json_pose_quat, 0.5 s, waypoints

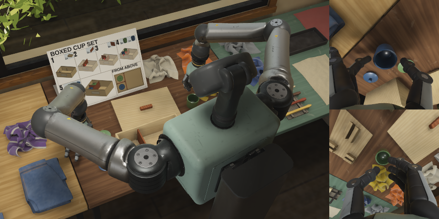R 524 -308 145, 0 1 -100, 80 61 1, 18, tips 0 -19 145, 23 17 147, 0 17 147, -23 17 147. L 572 233 65, 1 0 -100, 60 -80 1, 69, tips 0 49 145, 23 -101 131, 0 -38 146, -23 -101 130. Base. Camera -416 563 1554, 50 -38 -78, -55 -84 5
{"right": {"position": [0.524, -0.308, 0.145], "rotation": [0.001, -0.444, -0.896, -0.005], "gripper": 0.018, "thumb": [0.000, -0.019, 0.145], "index": [0.023, 0.017, 0.147], "middle": [0.000, 0.017, 0.147], "ring": [-0.023, 0.017, 0.147]}, "left": {"position": [0.572, 0.233, 0.065], "rotation": [0.002, 0.949, 0.317, 0.004], "gripper": 0.069, "thumb": [0.000, 0.049, 0.145], "index": [0.023, -0.101, 0.131], "middle": [0.000, -0.038, 0.146], "ring": [-0.023, -0.101, 0.130]}, "base": [0.000, 0.000, 0.000]}

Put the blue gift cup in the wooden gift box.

{"right": {"gripper": 0.017, "ring": [-0.023, 0.016, 0.147]}, "left": {"position": [0.572, 0.233, 0.055], "rotation": [0.003, 0.950, 0.312, 0.005], "gripper": 0.074, "thumb": [0.000, 0.046, 0.145], "index": [0.023, -0.103, 0.129], "middle": [0.000, -0.045, 0.147], "ring": [-0.023, -0.102, 0.129]}}
